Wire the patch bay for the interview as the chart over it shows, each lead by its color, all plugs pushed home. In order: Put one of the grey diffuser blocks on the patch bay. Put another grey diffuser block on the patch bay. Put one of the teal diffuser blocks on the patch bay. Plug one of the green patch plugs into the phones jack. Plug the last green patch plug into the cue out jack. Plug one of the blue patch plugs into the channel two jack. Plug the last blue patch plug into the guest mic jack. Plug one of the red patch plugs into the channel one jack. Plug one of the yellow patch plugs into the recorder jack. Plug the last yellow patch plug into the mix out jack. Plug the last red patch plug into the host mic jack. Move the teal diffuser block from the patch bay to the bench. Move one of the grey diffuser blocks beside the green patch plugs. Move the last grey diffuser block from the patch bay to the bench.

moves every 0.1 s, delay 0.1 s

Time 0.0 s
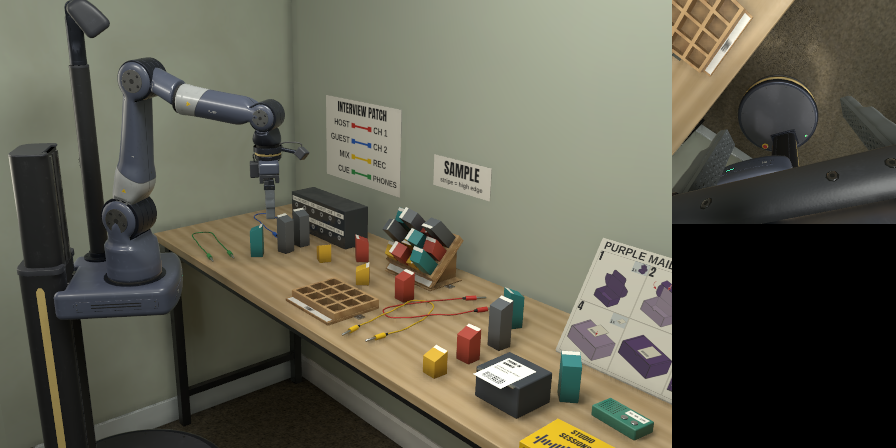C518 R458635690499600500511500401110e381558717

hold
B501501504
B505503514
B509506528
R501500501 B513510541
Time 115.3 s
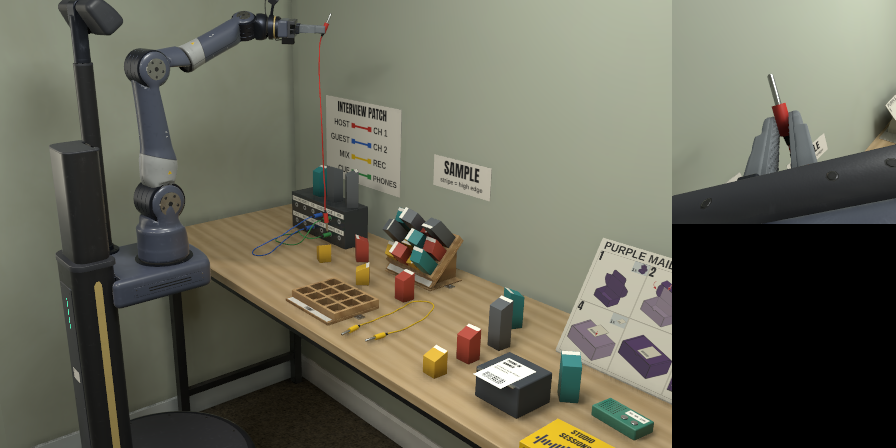C518 R491536813600504498498500400013e374556758

R484500528500495499500
R480499535500494498500
R475499542500492497500
R473499545500492497500
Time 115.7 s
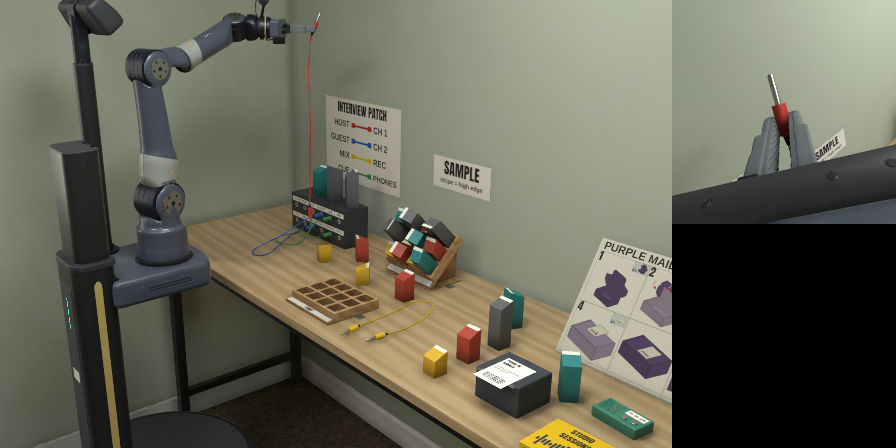C518 R484536825600502505505500400013e375556758

R472500547500492498500
R472500548501492498500
R473499547501491497500
R472499547501491497500
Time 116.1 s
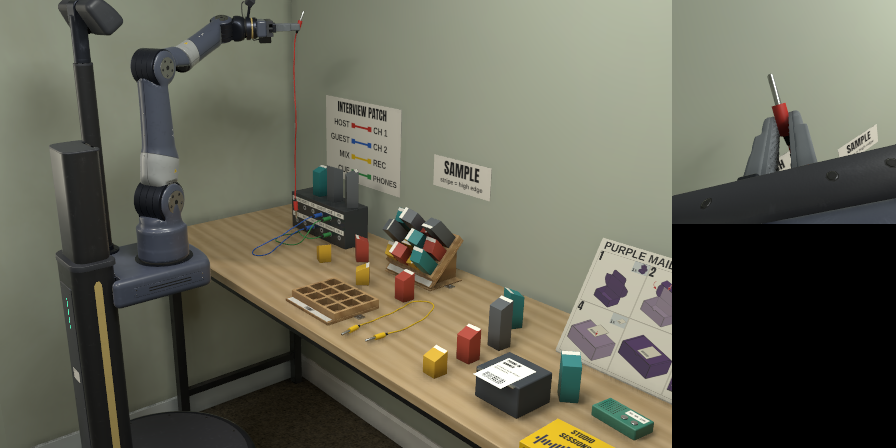C518 R470536849598498518518501402013e377556763

R471499547500491497500
R471499548501491497500
R473499546501492497500
R472499547501492497500
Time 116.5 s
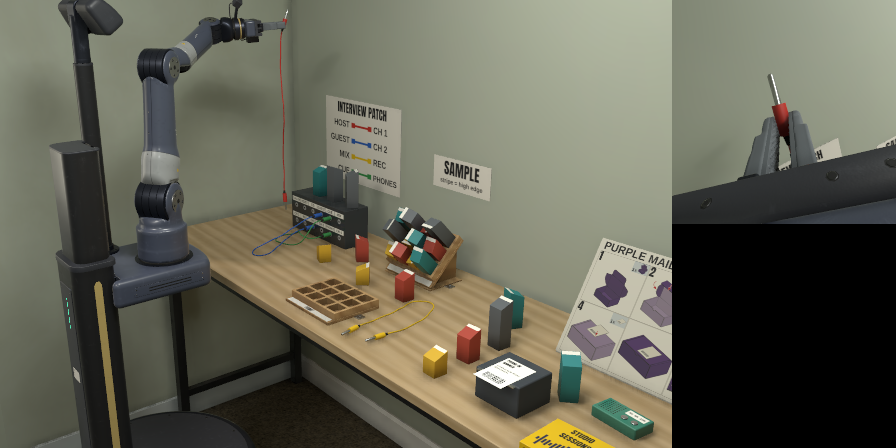C518 R457535870595494531531500405013e379557771

R472499546501491497500
R471499547501491497500
R471499546501491497500
R472499545501492498500
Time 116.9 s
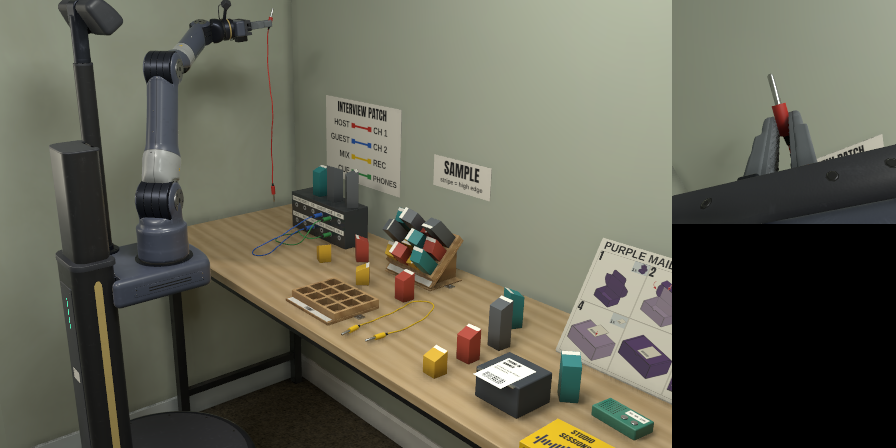C518 R444535892590490542542500409013e379559784

R474499543502492498500
R477499537502493498500
R481498528501494498500
R485498523501495498500
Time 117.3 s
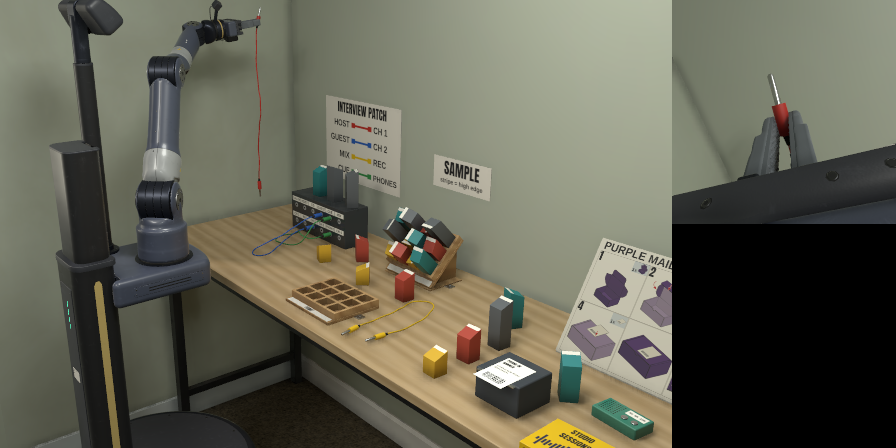C518 R433535910585486551552500414013e378564797

R486499522501496498500
R486500523501496498500
R486501522501496499500
R487513519501496499500
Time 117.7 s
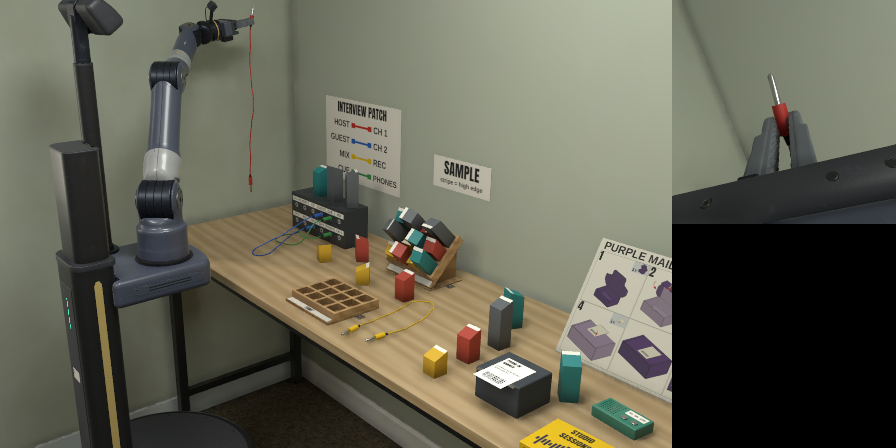C518 R427535921581484556557500418013e377569805

R489527516501496499500
R494538508
R498545501
R500547498
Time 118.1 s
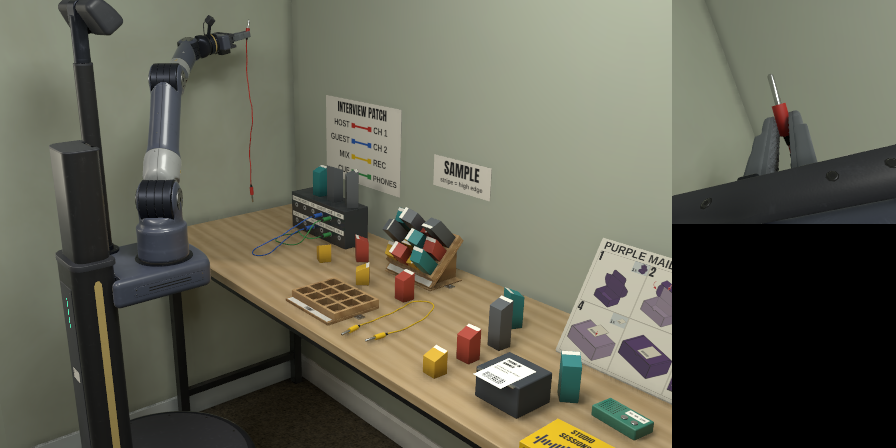C518 R423549927578482560561500421013e376571808

R499547497498500502500
R492548494495500507500
R485545489492501511500
R480542486489501514500
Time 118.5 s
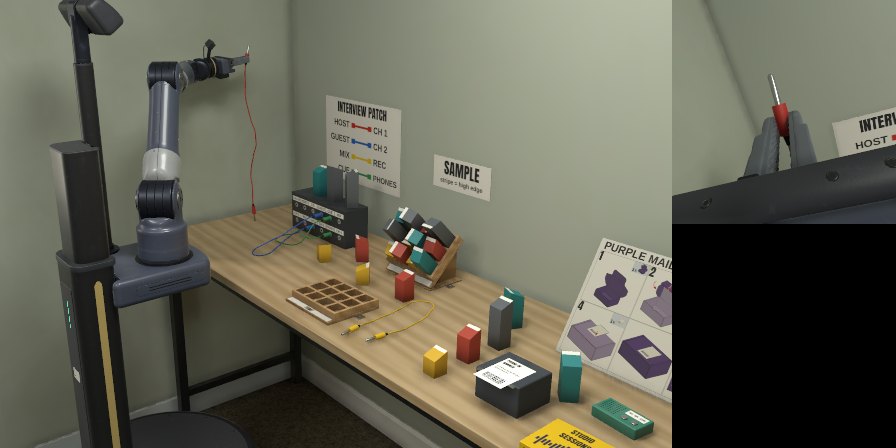C518 R420570925579490560561500421013e375569806

R479542485488500515500
R479541485488500515500
R481543484488500516500
R484544482488500516500
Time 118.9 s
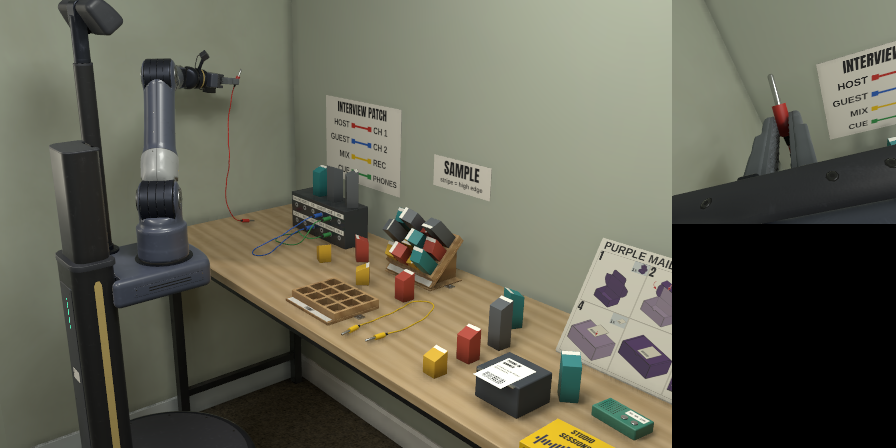C518 R411589919578519559561500420013e372567801

R489544479489500515500
R495546477489500515500
R501548474488500516500
R505550472488500516500
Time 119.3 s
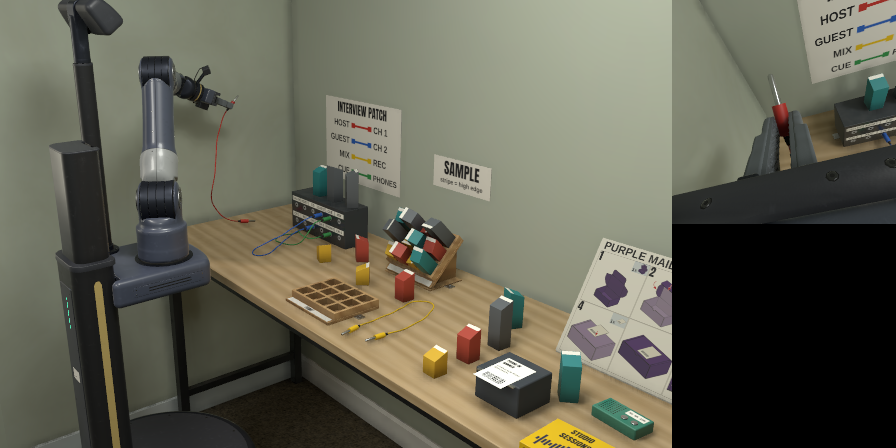C518 R407607912572542555561500421013e372564797

R507549471489501515500
R509549472489501514500
R511550473489500514500
R514550476490500513500
